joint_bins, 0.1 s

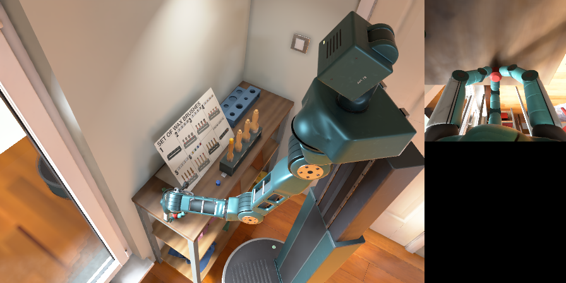R joints 19 14 76 -34 -68 -119, 458 -187 18, 0 0 -100, -30 95 0, 16, tips 0 -16 152, 15 9 151, -14 8 152. Torso joints 802. Base. Camera 406 433 1233, -11 -63 -77, -99 16 1

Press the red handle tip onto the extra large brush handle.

128 128 135 128 121 127 2 128 128 128 128 128 128 128 128 128 128 128 128 128
